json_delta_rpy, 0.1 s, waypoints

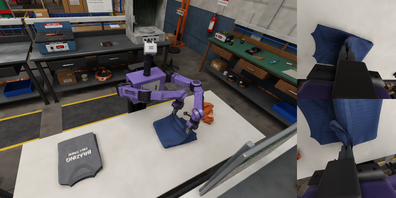R 380 124 977, -2 -12 -99, -14 -98 12, 5. L 596 92 978, 0 -11 -99, -5 -99 11, 8. Base. Camera 974 -574 1909, -62 41 -67, 50 86 7

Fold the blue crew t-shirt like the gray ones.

{"right": {"position": {"x": -1.1, "y": 5.0, "z": -7.5}, "rotation": {"roll": 0.4, "pitch": -0.2, "yaw": 0.0}, "grip": 0.00}, "left": {"position": {"x": -0.2, "y": 4.2, "z": -6.0}, "rotation": {"roll": 0.3, "pitch": 0.0, "yaw": 0.0}, "grip": 0.07}}
